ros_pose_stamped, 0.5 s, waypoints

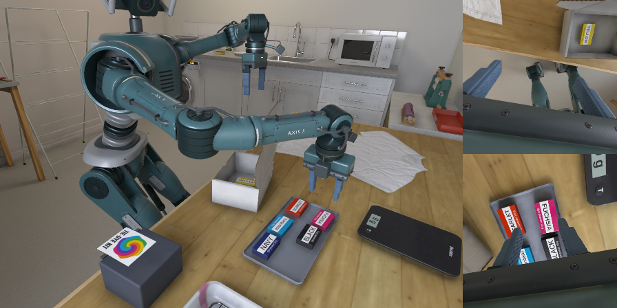R 598 -291 105, 11 16 -98, 81 -58 0, 54. L 407 65 287, 4 -6 -100, -44 -90 4, 110. Base. Camera 372 -921 506, -3 90 -44, 100 5 3
right_pose: {position: {x: 0.5978, y: -0.2913, z: 0.1053}, orientation: {x: -0.885, y: -0.455, z: -0.087, w: 0.046}}
right_gripper: {position: 0.0542}
left_pose: {position: {x: 0.4074, y: 0.0649, z: 0.2870}, orientation: {x: 0.973, y: -0.228, z: 0.026, w: 0.025}}
left_gripper: {position: 0.1100}
base: {forward: 0.0000, left: 0.0000, turn_left: 0.000}

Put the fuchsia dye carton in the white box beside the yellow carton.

right_pose: {position: {x: 0.6076, y: -0.3008, z: 0.0627}, orientation: {x: -0.883, y: -0.460, z: -0.086, w: 0.042}}
left_pose: {position: {x: 0.4071, y: 0.0650, z: 0.2869}, orientation: {x: 0.973, y: -0.228, z: 0.026, w: 0.025}}
base: {forward: -0.0001, left: 0.0001, turn_left: 0.000}
